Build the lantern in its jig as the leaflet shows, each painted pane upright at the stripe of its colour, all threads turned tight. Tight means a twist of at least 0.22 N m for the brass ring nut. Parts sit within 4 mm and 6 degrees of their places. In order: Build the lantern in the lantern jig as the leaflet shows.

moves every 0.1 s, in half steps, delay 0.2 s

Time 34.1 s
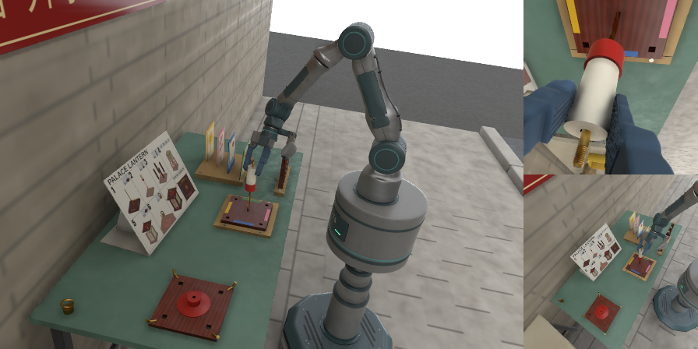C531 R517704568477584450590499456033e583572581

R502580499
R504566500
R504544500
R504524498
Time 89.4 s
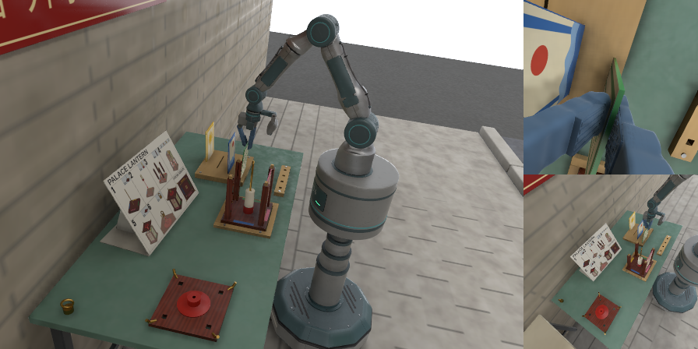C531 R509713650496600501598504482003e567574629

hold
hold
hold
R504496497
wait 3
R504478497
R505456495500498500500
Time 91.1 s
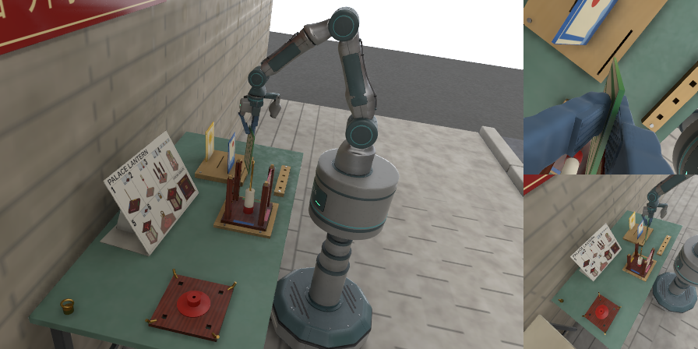C531 R510689633497600500597503525003e584563617

R504418413499434497500
R502416414500434497500
R502418412500434497500
R503426411500436497500
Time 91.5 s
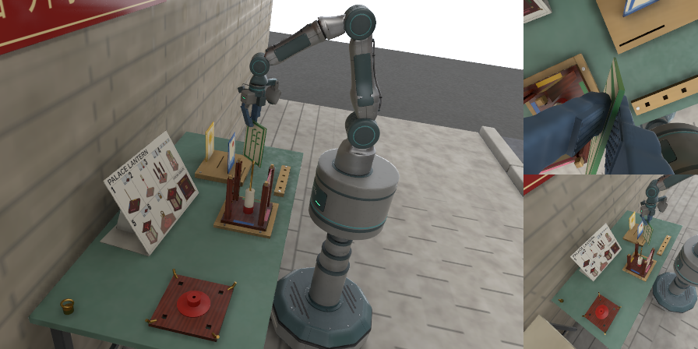C531 R510669613499600500570501572003e596560610

R502446410499440498500
R502468416500446500500
R502496442500464500500
R500514471498482499500
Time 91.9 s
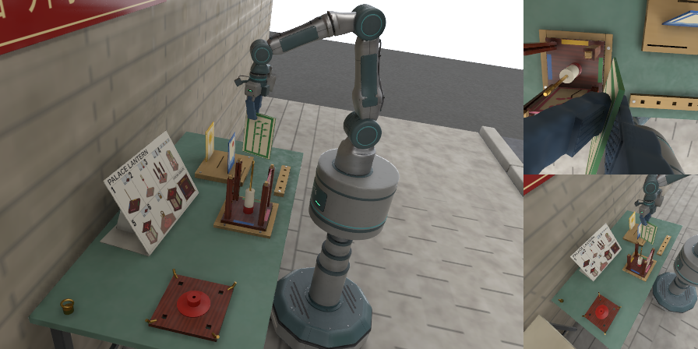C531 R510657597500600501535499594003e599559607

R500514492
hold
hold
hold
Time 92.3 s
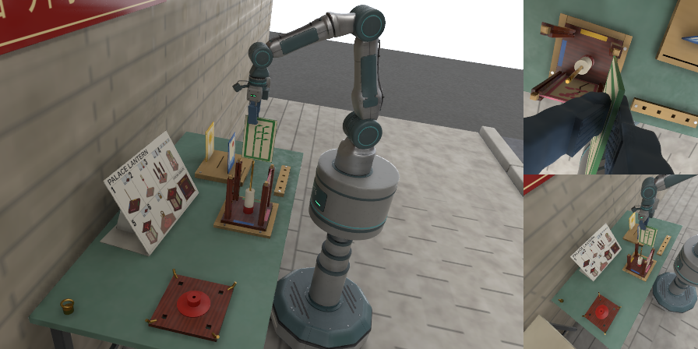C531 R510658588501600500518499598003e597559605

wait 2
R502498502
hold
R502498502
hold
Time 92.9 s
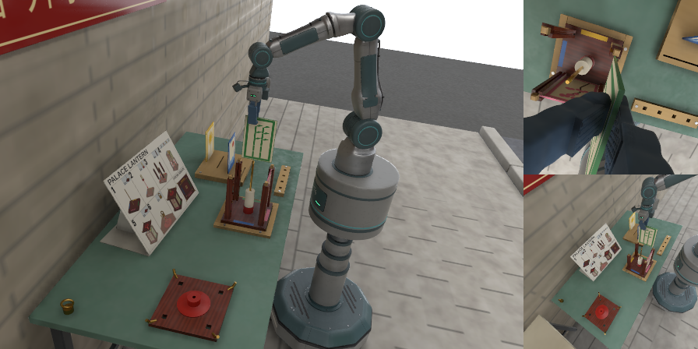C531 R510658589501600500518500598003e597559605

hold
R502500500
R500504500
R500508500
R500510502502500500500
R502508502
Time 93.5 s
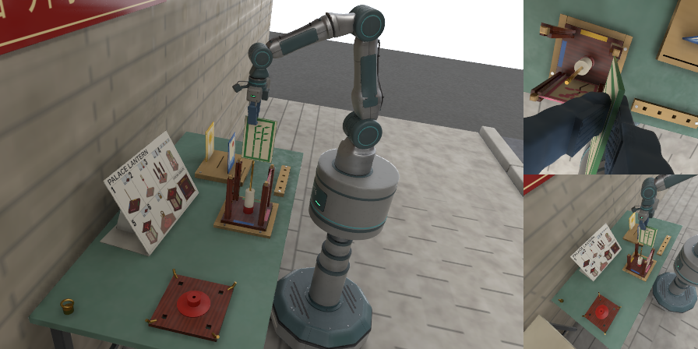C531 R510659589501600500518500598003e597560605

R502508500
R502508500
R502508502
R502508502
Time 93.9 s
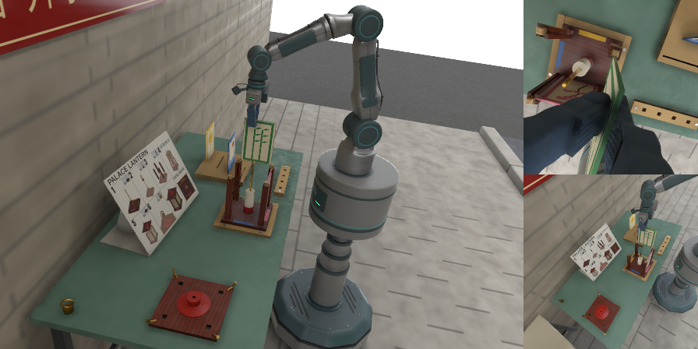C531 R510661589501600501518499598003e596560605

R502508502
R502508500
R502508500
R502508500
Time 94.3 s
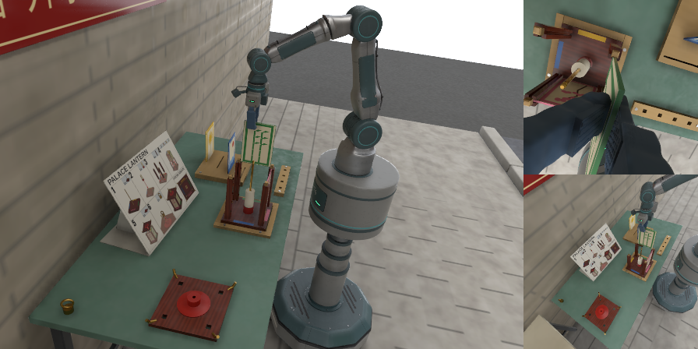C531 R510663589501600501518499598003e594560605

hold
hold
hold
hold
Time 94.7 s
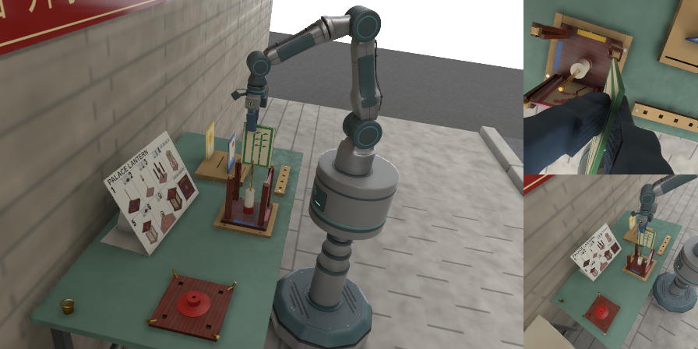C531 R509665589501600501518499598003e594560604

R504518501
R502542502
R502566500
R502578500
R502584502
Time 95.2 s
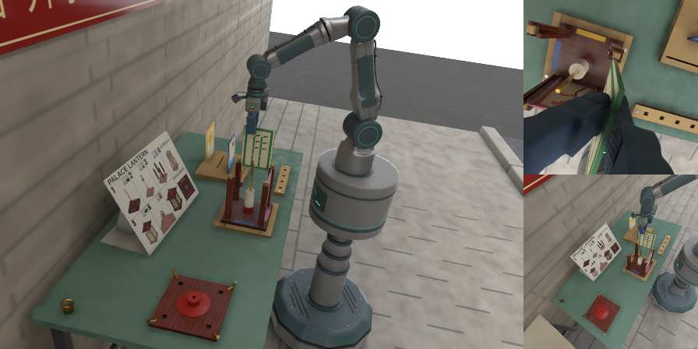C531 R510669589501600501518499598003e592561604

R502584502
R502584500
R502582500
R502576502
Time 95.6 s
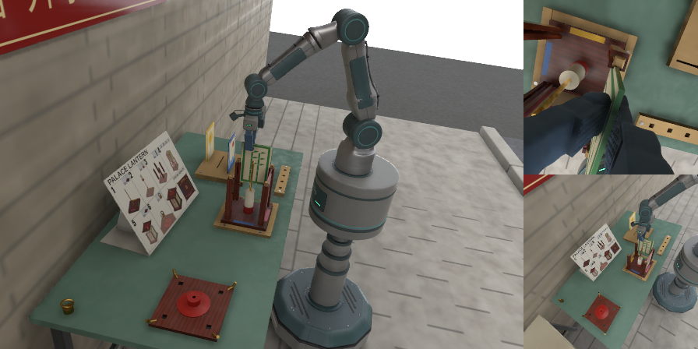C531 R510690589501600501518499598003e580565602

R502566502
R502546502
R502526500
R502510500
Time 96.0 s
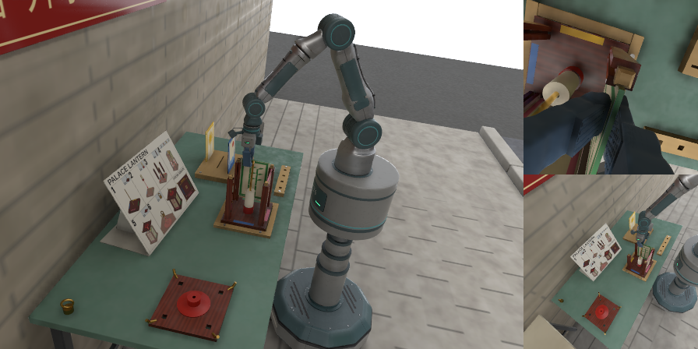C531 R510704589501600501518499598003e572569600

hold
hold
R503500504500500502510
R503500506
hold
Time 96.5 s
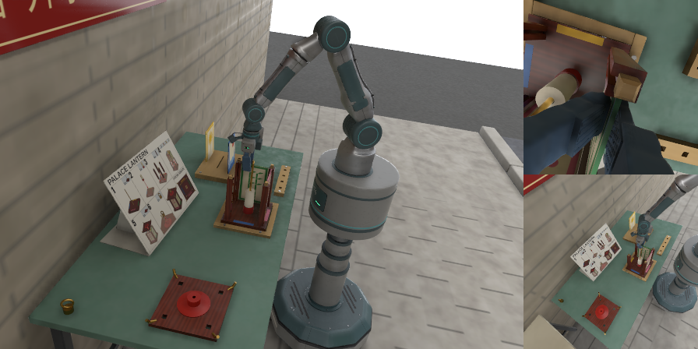C531 R510708589501600501518499598003e570570600

R502500502500500500500
hold
hold
hold
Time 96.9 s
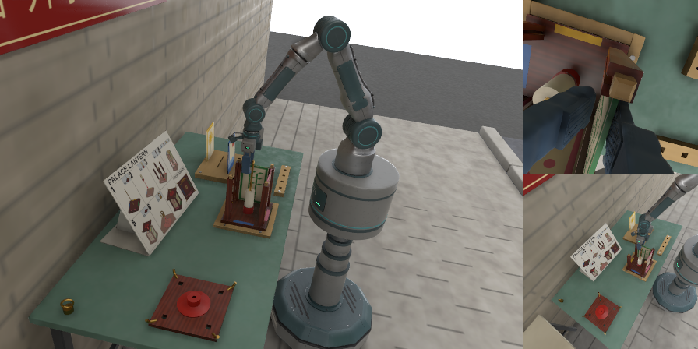C531 R510708590500600501518499598016e569570600

hold
R502474500
R502448502500502500503
R501422508500514500500
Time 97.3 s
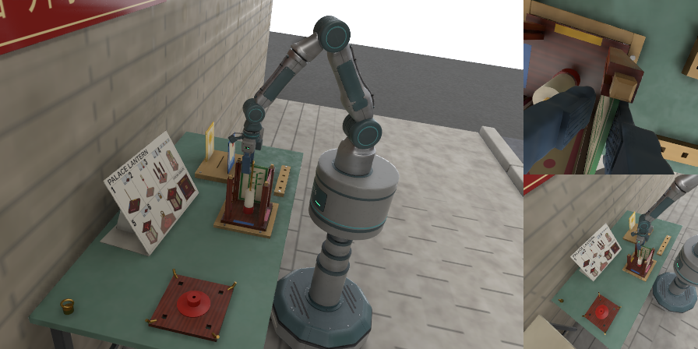C531 R510708590501600501518499598016e569570600

R498412521500530500504
R490434556500550500500
R483468595500566500500
R477492620498572501500
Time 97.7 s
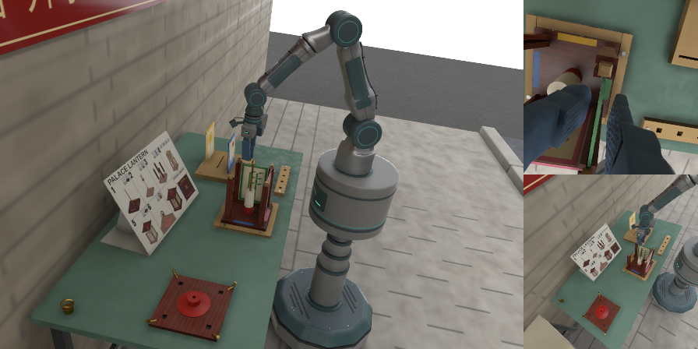C531 R509692593500600501533499594020e579565603

R475498628500574500500
R477498630500574500500
R475502629500574500500
R475508628502574501500
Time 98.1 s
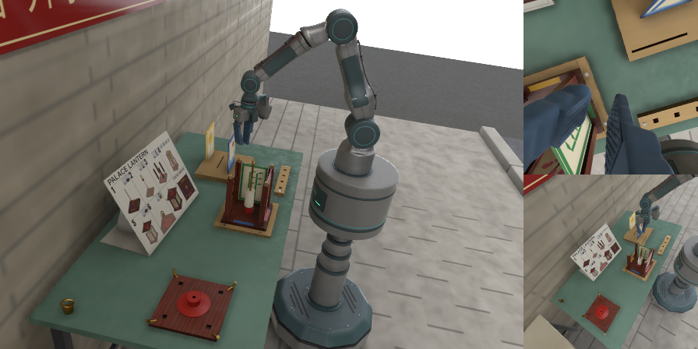C531 R503690621500600499580500559020e577566614

R477516626503572499500
R477524622503570499500
R480530612502566500500
R485528587502552502500
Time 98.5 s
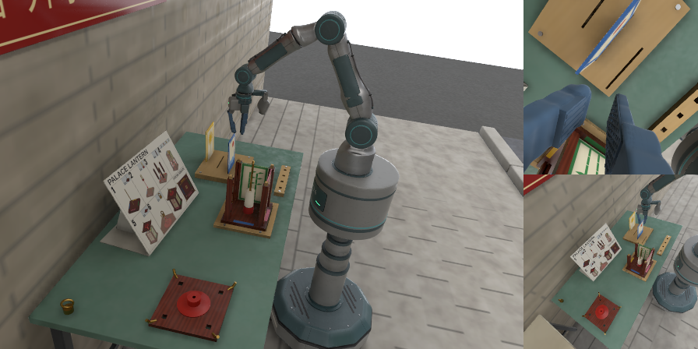C531 R498693644500600499599500517020e572569622

R493520556502536502500
R497508526504518500500
R501502508502506500500
R502498500
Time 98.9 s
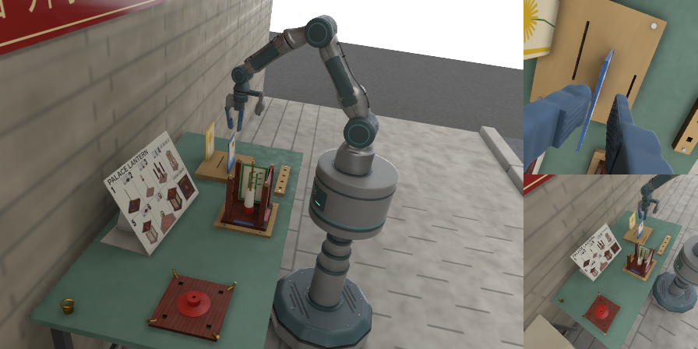C531 R495698661500600499598500482020e565575632

hold
R500500500502500500497
R494514499501500496500
R488534500500500492495
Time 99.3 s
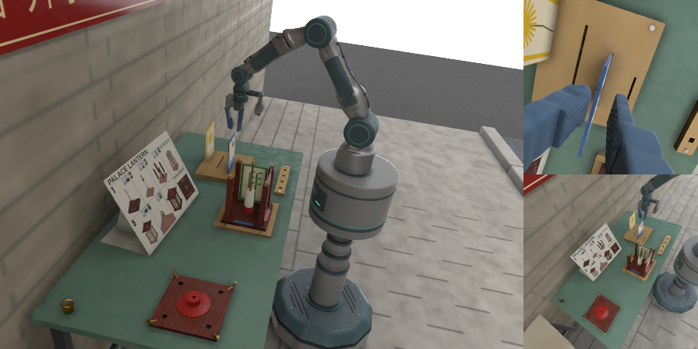C531 R495698661500600500598500482020e565576632

R490554500499500494500
R496564501500500498495
R502550500
R500528500
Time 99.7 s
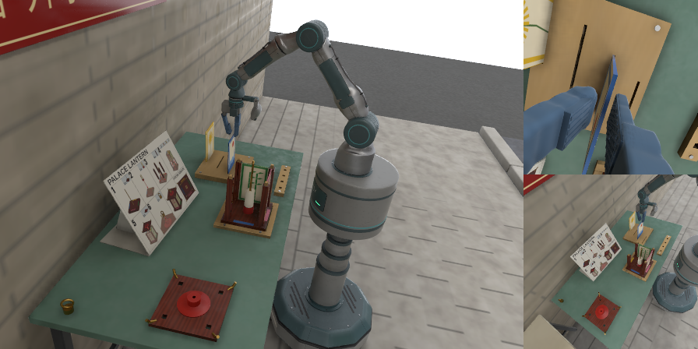C531 R493709661505600499598495482010e557582634

R500508498
hold
hold
R502498500500500500490
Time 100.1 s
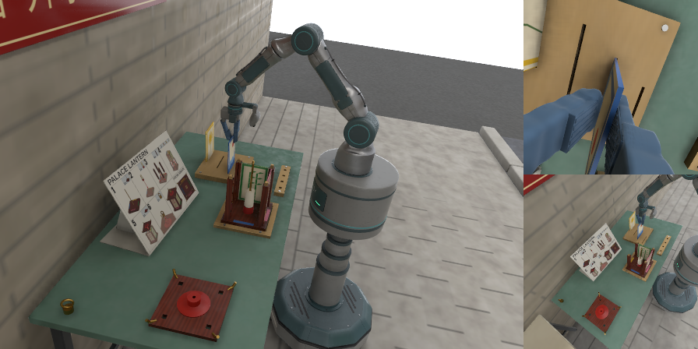C531 R492713661504600500598496482010e555584635

hold
hold
hold
hold
hold
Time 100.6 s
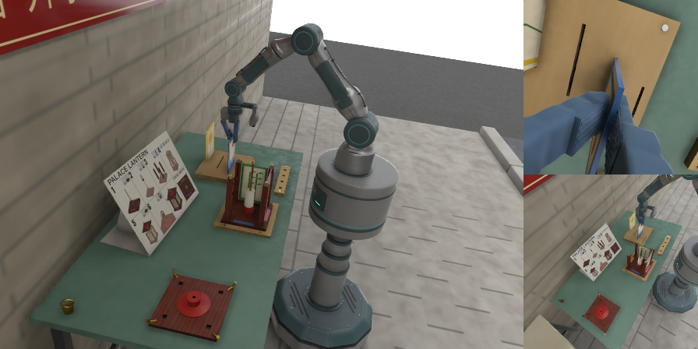C531 R492713662505600500598495482003e555584635

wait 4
R502494498
hold
hold
hold
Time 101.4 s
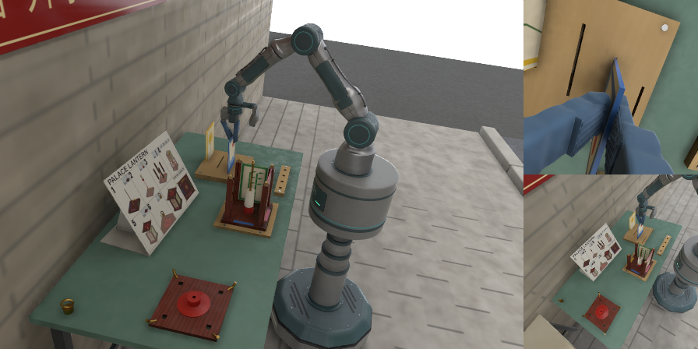C531 R492713661505600500598495482003e555584635

R502478500
R501454496
R505434475500508502500
R513426451500520502500
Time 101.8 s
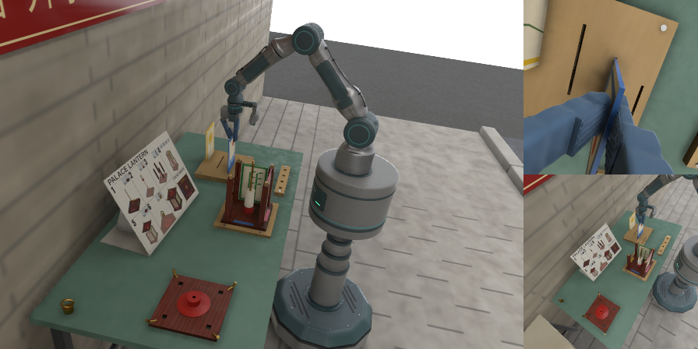C531 R492709661505600500598495482003e557582634

R521422424500530500500
R524424409498534501500
R525426402498538501500
R525426400498540501500
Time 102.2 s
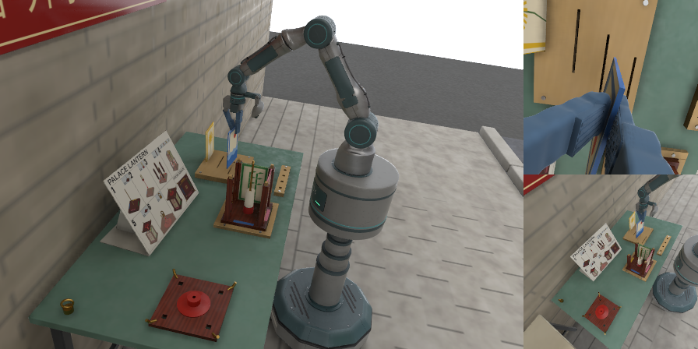C531 R495695650504600500594497466003e564575628

R524424399498538501500
R527424399498538501500
R526426400497540499500
R526426401499540498500
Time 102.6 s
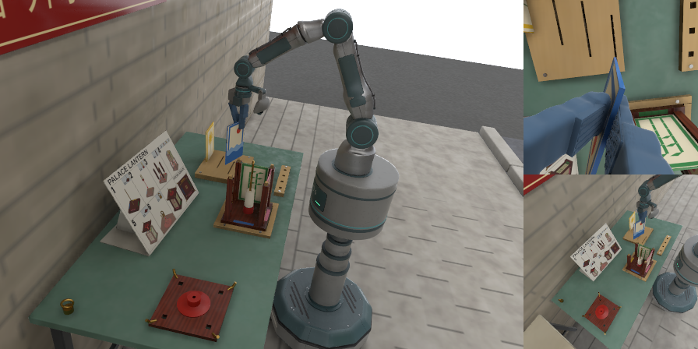C531 R499680629502600500581498441003e577566617

R525426401499538499500
R525424400499538501500
R525424399499538502500
R526426401497538500500
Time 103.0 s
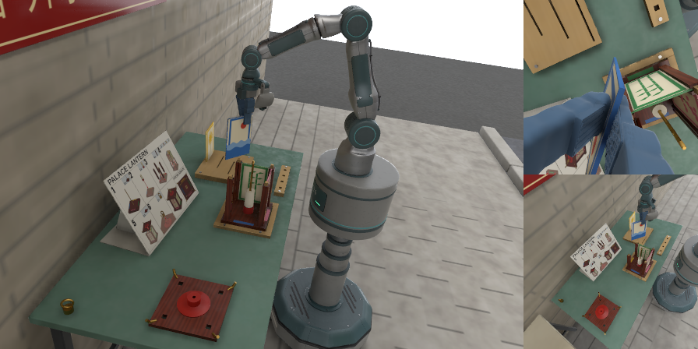C531 R505662606501600500558499418003e592561608

R525426401498540499500
R524426400498540499500
R526436396498542499500
R528452391498544499500
